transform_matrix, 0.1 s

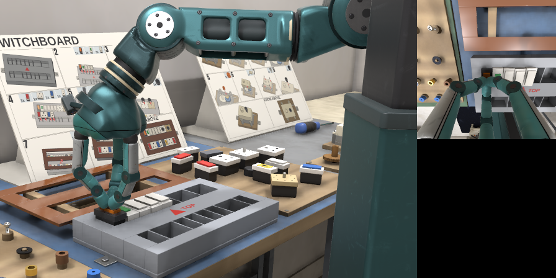R 109 378 62, 0 0 -100, 24 -97 0, 0, tips 0 -8 152, 6 4 152, -6 4 152. Base. Camera -674 336 340, 97 -11 -23, -11 -99 4
matrix: 0.970 0.242 -0.003 0.109 0.242 -0.970 -0.001 0.378 -0.003 0.001 -1.000 0.062; gripper: 0.000; thumb: 0.000 -0.008 0.152; index: 0.006 0.004 0.152; middle: -0.006 0.004 0.152
base: 0.000 0.000 0.000

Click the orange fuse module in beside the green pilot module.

matrix: 0.970 0.243 -0.002 0.111 0.243 -0.970 -0.004 0.378 -0.003 0.003 -1.000 0.048; gripper: 0.021; thumb: 0.000 0.015 0.137; index: -0.021 -0.012 0.129; middle: 0.022 -0.012 0.129
